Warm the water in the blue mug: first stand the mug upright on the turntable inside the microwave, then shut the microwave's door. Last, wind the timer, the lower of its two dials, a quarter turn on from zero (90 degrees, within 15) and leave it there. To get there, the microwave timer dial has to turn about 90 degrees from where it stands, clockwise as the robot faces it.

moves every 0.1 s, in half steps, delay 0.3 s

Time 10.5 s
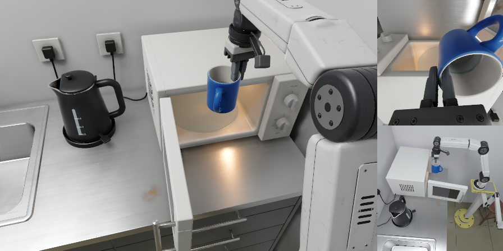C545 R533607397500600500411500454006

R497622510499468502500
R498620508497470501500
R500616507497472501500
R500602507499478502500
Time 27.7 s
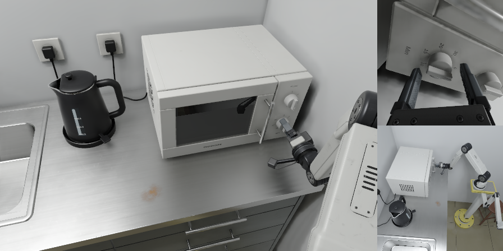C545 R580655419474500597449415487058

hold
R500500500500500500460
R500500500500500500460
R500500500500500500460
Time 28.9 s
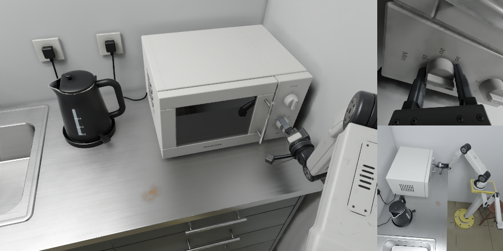C545 R580655420475501597453412488039

R498498499478500587500
R498498499477500589500
R498498499477500589500
R498498499478500587500
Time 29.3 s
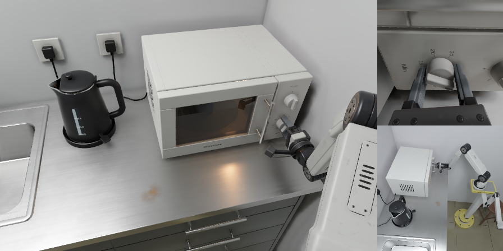C545 R580655420475501597501400501039

R498498499479500585500
R498498499483500576500
R498498499486500559500
R498498499491500539500
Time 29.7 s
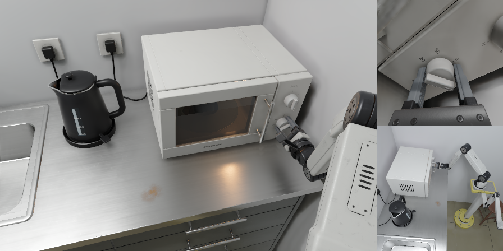C545 R580655420475501597559421516039

hold
hold
R498496499501500503500
hold
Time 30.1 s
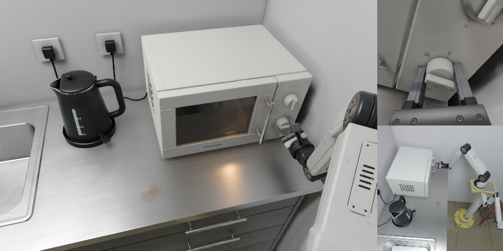C545 R580655420474501597583449523039

hold
hold
R500500500500500500500
hold
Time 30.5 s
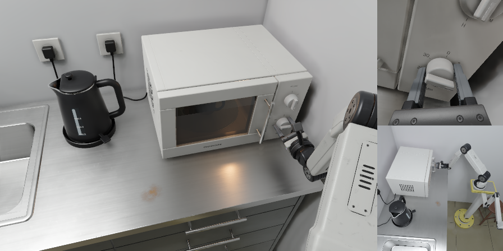C545 R580655420474501597584450523039

hold
hold
R500500500500500500519
hold
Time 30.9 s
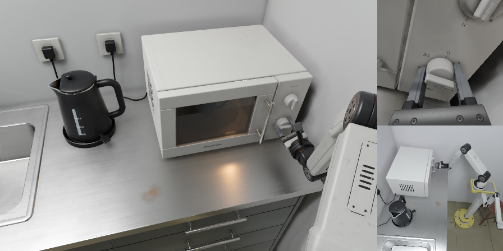C545 R580655420474501597584450523039

hold
hold
R501500494
R505498475502500501500
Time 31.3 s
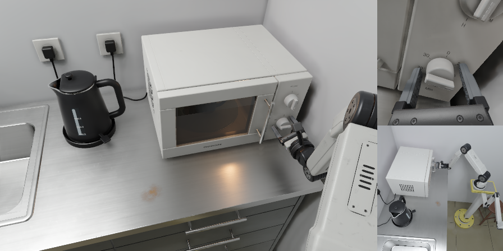C545 R580655420474501597584450523058

R511494455
R517490436
R520482423
R521474417
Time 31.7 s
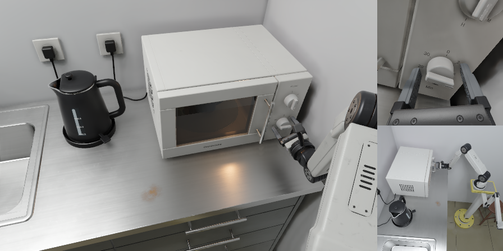C545 R581655415474500597584450522058

R520470423
R514474441
R509482461
R504492481
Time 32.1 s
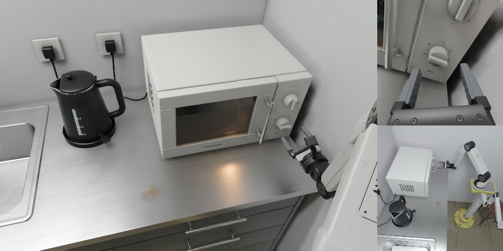C545 R586650399474500597584450522058

R503498495
hold
hold
hold
